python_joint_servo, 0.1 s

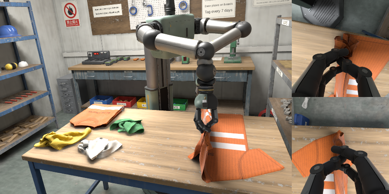R joints 88 37 -100 50 -74 -7 -116, 696 -434 1003, 16 -18 -97, -77 -64 -1, 0, tips 0 4 139, 23 -10 139, 0 16 149, -23 -6 141. L joints 87 9 -114 122 -68 -19 60, 323 4 924, 5 -6 -100, 76 64 0, 0, tips 0 0 141, 23 8 139, 0 -14 148, -23 4 141. Torso joints 849. Base. Camera 1221 -1103 1449, -77 55 -33, 61 79 -8
right.servo_j([1.542, 0.640, -1.741, 0.877, -1.297, -0.114, -2.019])
right.gripper.move(0.000)
right.move_thumb(0.000, 0.004, 0.139)
right.move_index(0.023, -0.010, 0.139)
right.move_middle(0.000, 0.016, 0.149)
right.move_ring(-0.023, -0.006, 0.141)
left.servo_j([1.520, 0.161, -1.998, 2.130, -1.180, -0.339, 1.050])
left.gripper.move(0.000)
left.move_thumb(0.000, 0.000, 0.141)
left.move_index(0.023, 0.008, 0.139)
left.move_middle(0.000, -0.014, 0.148)
left.move_ring(-0.023, 0.004, 0.141)
torso.move(0.849)
base.move(0.000, 0.000, 0.000)

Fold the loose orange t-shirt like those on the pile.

right.servo_j([1.580, 0.592, -1.745, 0.869, -1.322, -0.140, -2.003])
right.move_thumb(0.000, 0.021, 0.127)
right.move_middle(0.000, -0.013, 0.137)
right.move_ring(-0.023, -0.011, 0.138)
left.servo_j([1.550, 0.212, -1.981, 2.164, -1.187, -0.320, 1.050])
left.move_thumb(0.000, -0.021, 0.126)
left.move_index(0.023, 0.009, 0.138)
left.move_middle(0.000, 0.011, 0.137)
left.move_ring(-0.023, 0.010, 0.138)
